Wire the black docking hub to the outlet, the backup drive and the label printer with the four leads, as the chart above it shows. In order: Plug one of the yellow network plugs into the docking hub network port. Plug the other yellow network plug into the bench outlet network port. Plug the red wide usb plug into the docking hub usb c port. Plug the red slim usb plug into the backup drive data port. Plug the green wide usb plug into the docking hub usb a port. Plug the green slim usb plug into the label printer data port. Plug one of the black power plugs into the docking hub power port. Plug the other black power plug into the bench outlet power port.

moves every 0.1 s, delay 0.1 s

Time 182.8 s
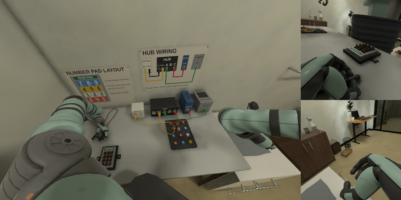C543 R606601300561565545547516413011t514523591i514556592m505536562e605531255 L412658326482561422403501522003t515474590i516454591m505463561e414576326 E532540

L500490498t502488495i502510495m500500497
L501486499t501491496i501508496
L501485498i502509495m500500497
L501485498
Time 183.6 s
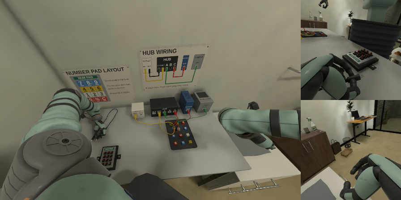C543 R606601300561565545547516413011t514523591i514556592m505536562e605531255 L412650325482560422403500522002t514473590i516453592m505463555e411567327 E532540

hold
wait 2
L500498499
L500498500
hold
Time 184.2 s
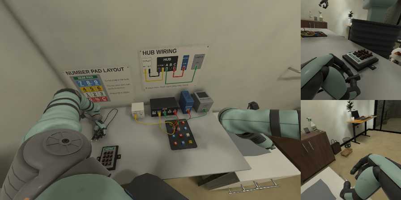C543 R606601300561565545547516413011t514523591i514556592m505536562e605531255 L412650325482560422403500522002t515473590i515453592m505463553e411567327 E532540

hold
hold
L500490498
L500481498
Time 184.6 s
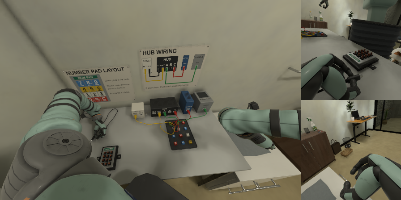C543 R606601300561565545547516413011t514523591i514556592m505536562e605531255 L412649325482560422403500522002t515473590i515453592m505463553e411566327 E532540

L501476498
L501474498
L501476499t502493498i502507496
L501480499t502492497i502508495
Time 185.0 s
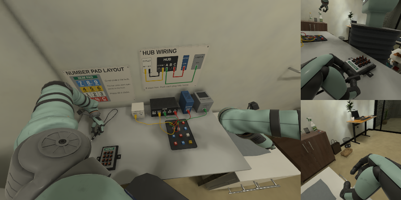C543 R606601300561565545547516413011t514523591i514556592m505536562e605531255 L412639326482561423403500523002t515473590i516453592m505463553e407555326 E532540

L500488498t502490496i502509494
Lt501495498i500506496m500499499
L500498499
hold
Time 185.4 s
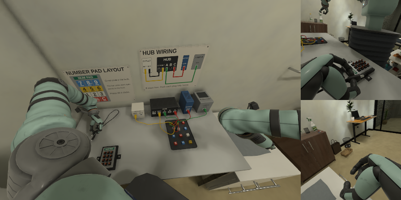C543 R606601300561565545547516413011t514523591i514556592m505536562e605531255 L412636326482560422403500522002t515473590i516453592m505462553e406553325 E532540

hold
B502497500
B509488500
B517477501
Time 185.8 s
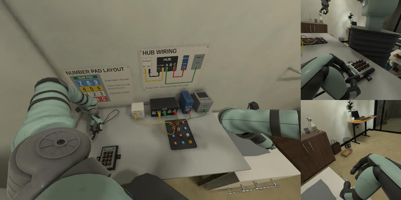C543 R607601300561564546547516413011t514523591i514556592m505536562e608531255 L413637326483560422403501522003t515473590i516453591m505462552e409553326 E532540

B525468502
L507496499 B531460502
B534455502
B535454503
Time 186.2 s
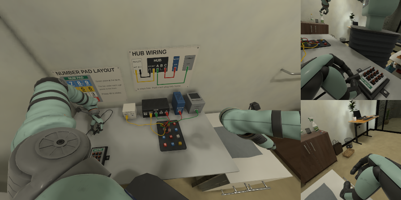C543 R606602300561565545547517413011t514523591i514556592m505536562e606531254 L413636326482560422403500522002t515473590i516454591m505462552e406553325 E532540

B534456503
B531460502
B525467501
B518477501
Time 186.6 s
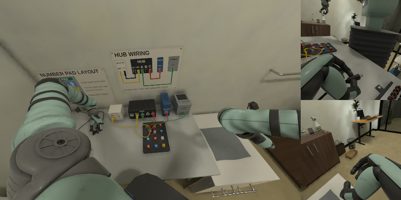C543 R605602300561565545547517413011t514523591i514556592m505536562e603531255 L411636325482560422403500522002t515473590i516454591m505462552e404553325 E532540

B509488501
hold
hold
hold
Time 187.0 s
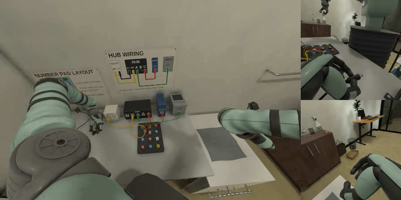C543 R605601300561565546547516413011t514523591i514556592m505536562e605531255 L411636325482560422403500522002t515473590i516454591m505462552e406553325 E532540

hold
hold
hold
hold
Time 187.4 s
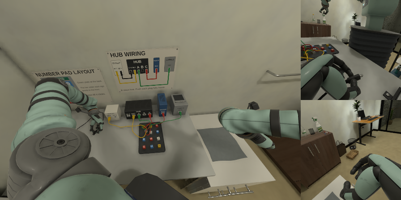C543 R606602300561565545547516413011t514523591i514556592m505536562e605531255 L412636326482560422403500522003t515473590i516454591m505462552e406553325 E532540

hold
hold
hold
hold
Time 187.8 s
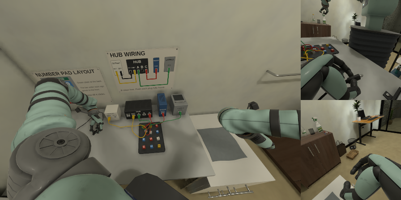C543 R606601300561565545547516413011t514523591i514556592m505536562e605531255 L412636326482560422403500522003t515473590i516454591m505462552e407553325 E532540

L503498500500497500500
L503498501501494501500
L503498501501490501500
L504498502501487501500
